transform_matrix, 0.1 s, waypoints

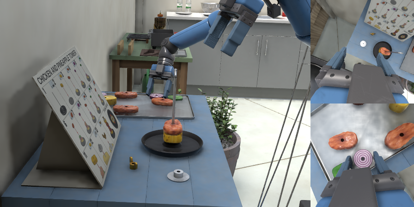R 531 -379 23, 29 51 -81, 86 -50 0, 66. L 503 325 339, 46 5 -88, 10 -100 0, 94. Base. Camera 778 1197 474, -14 -94 -30, -99 14 3
right matrix: 0.411 0.864 0.291 0.531 0.700 -0.504 0.506 -0.379 0.584 -0.005 -0.812 0.023; gripper: 0.066
left matrix: 0.880 0.100 0.464 0.503 0.089 -0.995 0.045 0.325 0.467 0.001 -0.884 0.339; gripper: 0.094
base: 0.000 0.000 0.000

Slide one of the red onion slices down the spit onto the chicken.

right matrix: 0.402 0.868 0.292 0.531 0.702 -0.496 0.511 -0.378 0.588 0.000 -0.808 0.023; gripper: 0.053
left matrix: 0.880 0.100 0.464 0.504 0.089 -0.995 0.045 0.324 0.466 0.001 -0.885 0.339
base: 0.001 0.000 0.000
